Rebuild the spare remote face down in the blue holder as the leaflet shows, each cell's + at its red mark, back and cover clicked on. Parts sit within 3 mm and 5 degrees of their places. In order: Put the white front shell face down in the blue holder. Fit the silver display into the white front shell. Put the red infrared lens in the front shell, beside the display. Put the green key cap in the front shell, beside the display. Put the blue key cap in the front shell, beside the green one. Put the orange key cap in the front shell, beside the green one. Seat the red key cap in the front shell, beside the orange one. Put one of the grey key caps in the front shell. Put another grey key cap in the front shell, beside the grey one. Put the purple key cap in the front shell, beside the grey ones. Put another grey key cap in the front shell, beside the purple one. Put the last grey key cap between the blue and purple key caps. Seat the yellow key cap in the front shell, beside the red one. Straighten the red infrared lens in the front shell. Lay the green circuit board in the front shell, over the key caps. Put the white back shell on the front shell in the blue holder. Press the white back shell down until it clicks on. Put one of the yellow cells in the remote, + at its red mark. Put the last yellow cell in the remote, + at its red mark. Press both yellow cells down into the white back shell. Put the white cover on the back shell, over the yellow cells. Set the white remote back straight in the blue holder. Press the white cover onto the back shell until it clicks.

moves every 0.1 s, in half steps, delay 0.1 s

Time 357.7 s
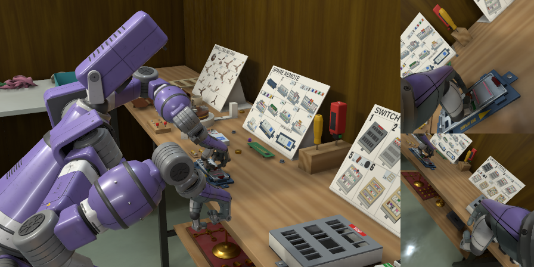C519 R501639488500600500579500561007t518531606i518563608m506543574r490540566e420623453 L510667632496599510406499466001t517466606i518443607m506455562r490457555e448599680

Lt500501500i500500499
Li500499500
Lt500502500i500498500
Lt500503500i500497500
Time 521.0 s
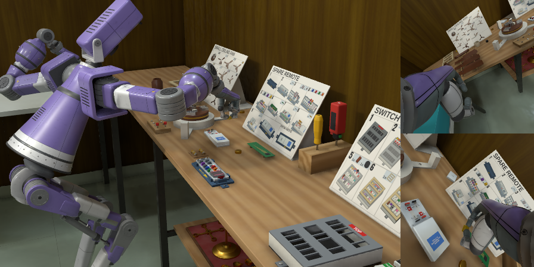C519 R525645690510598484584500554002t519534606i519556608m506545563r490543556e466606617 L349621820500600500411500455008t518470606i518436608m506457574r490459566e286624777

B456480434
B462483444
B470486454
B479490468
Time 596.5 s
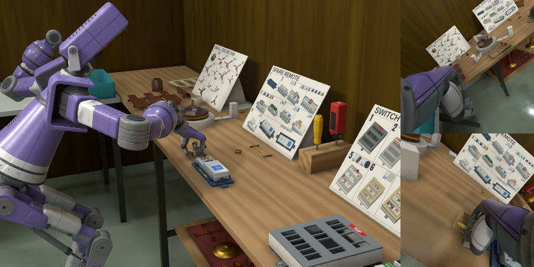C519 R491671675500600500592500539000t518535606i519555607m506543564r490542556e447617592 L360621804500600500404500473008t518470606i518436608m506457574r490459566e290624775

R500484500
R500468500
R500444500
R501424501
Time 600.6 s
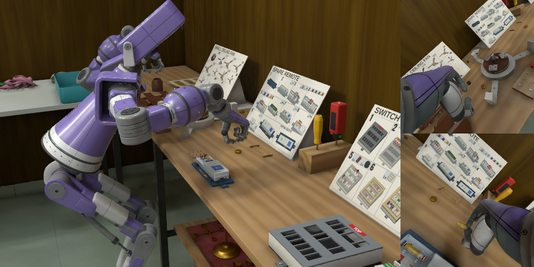C519 R526646634500600497587502549000t518535606i519555607m506544563r490543555e445607578 L442621815500600499400500499008t518470606i518436608m506457574r490459566e367624806

R484504466496462501500
R487502482497462500500
R487502498497462500500
R490502506497462500500
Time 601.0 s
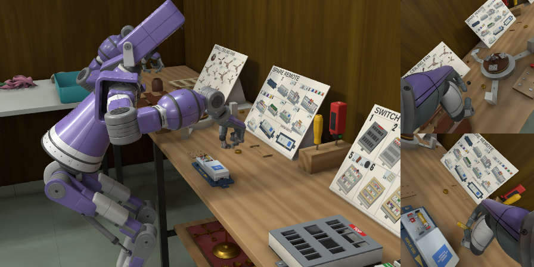C519 R523647627501600494571503571000t518535606i519555607m506544563r490543555e442606578 L443621815500600499400500499008t518470606i518436608m506457574r490459566e367624806

R492500512496462501500
R493500514496462498500
R492500512496462498500
R492500512497462500500
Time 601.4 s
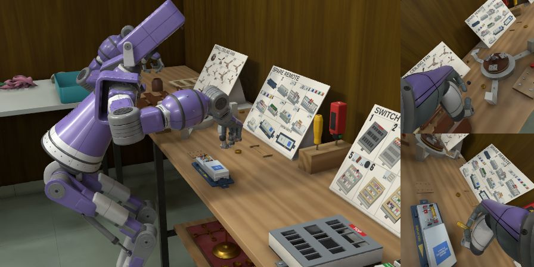C519 R521647630504600492549505587000t518535606i519555607m506544563r490543555e445607579 L443621815500600500400500499008t518470606i518436608m506457574r490459566e367624806

R492500512497462500500
R492500512496464498500
R491500514496464498500
R492500512499462499500t500504499i501495497m500501500
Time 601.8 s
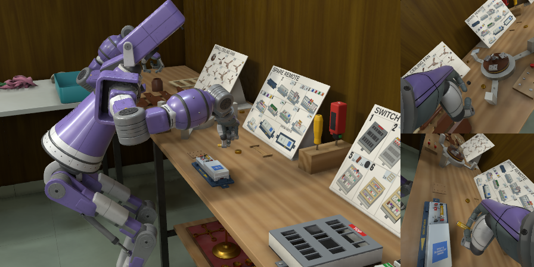C519 R519647632507599491524507597000t518535606i519555607m506544563r490543555e449608580 L443621815500600500400500499008t518470606i518436608m506457574r490459566e367624806

R492500512499462499500
R492500512497462497500
R492500512497462497500
R491500511499464499500e521496506
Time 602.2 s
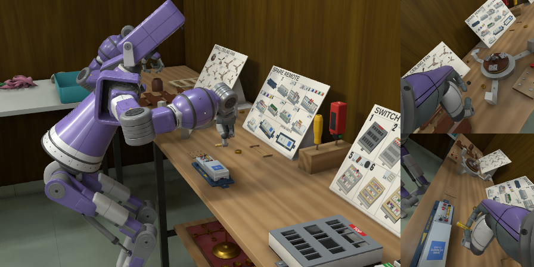C519 R518647635511599492497508600000t517535606i519555607m506545563r490543555e454608581 L443621815500600500400500499008t518470606i518436608m506457574r490459566e367624806

R491500511499464499500
R492500512497462497500
R492502512497462497500
R492500512500462497500
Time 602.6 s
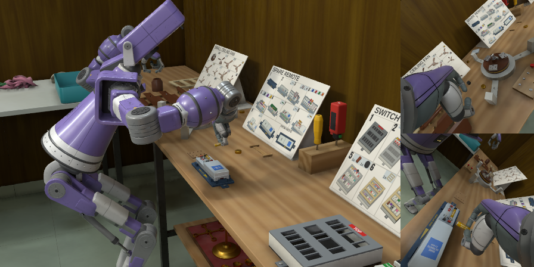C519 R516647637515599494470510595000t517535606i519555607m506545563r490543555e458608582 L442621815500600500400500499008t518470606i518436608m506457574r490459566e367624806

R491500511500462497500
R491500511499462496500
R492500512497464497500
R492500512500464497500
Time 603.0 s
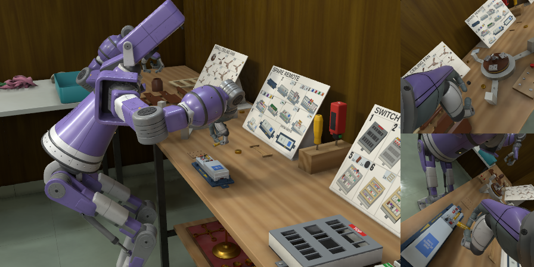C519 R515647640519598498446512583000t517535606i519555607m506545563r490543555e462609584 L442621815500600500400500499008t518470606i518436608m506457574r490459566e367624806

R494500511500462497500e522496510
R492500509500462497500
R492500509500462497500
R492500512500462497500
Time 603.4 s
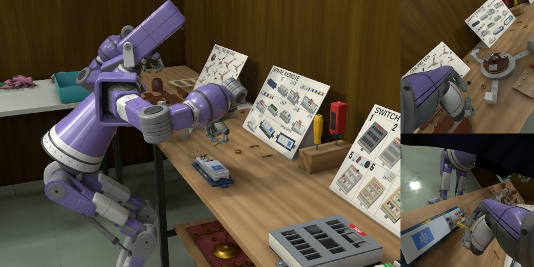C519 R513647642521598504426513566000t517535606i519555607m506545563r490543555e466609586 L443621815500600500400500499008t518470606i518436608m506457574r490459566e368624806

R492500512500462497500
R494500511500464497500
R492500509503464497500
R492500509503462497500
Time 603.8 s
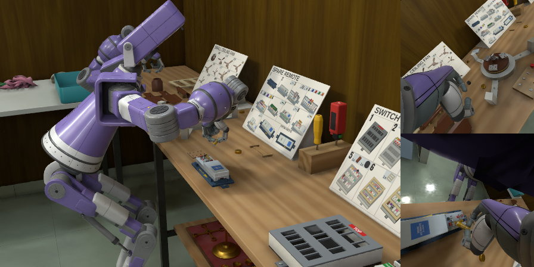C519 R512647645521597510411515544000t517535606i519555607m506545563r490543555e470609588 L443621815500600500400500499008t518470606i518436608m506457574r490459566e368624806

R494500511503462497500
R494500511500462497500
R492500512500462497500e519496513
R491502511503462497500e515496511
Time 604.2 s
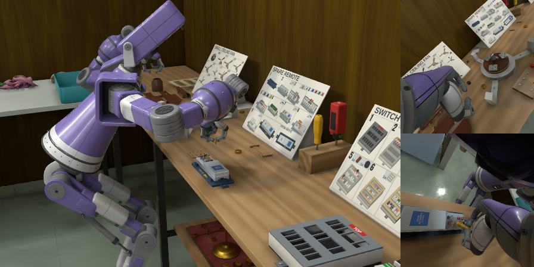C519 R510647647519597517403516518000t517535606i519555607m506545563r490543555e474609591 L443621815500600500400500499008t518470606i518436608m506457574r490459566e368624806

R488508508503462497500e509500508
R484518503503464497500
R476530500501462499500
R468538497503464500500
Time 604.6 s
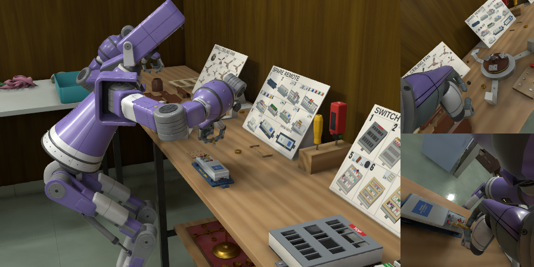C519 R507649649516596524402518492000t517535606i519555607m506545563r490543555e475610592 L443621815500600499400500499008t518470606i518436608m506457574r490459566e367624806

R466540492501470499500
R468540491501474499500
R475532493501482499500
R483524496503488500500
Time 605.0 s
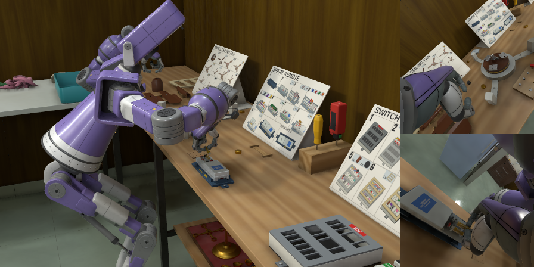C519 R500658648511595528406519471000t517535606i519555607m506545563r490543555e472613590 L442621815500600500400500499008t518470606i518436608m506457574r490459566e367624806

R490512498
R497504500500498500500
hold
hold
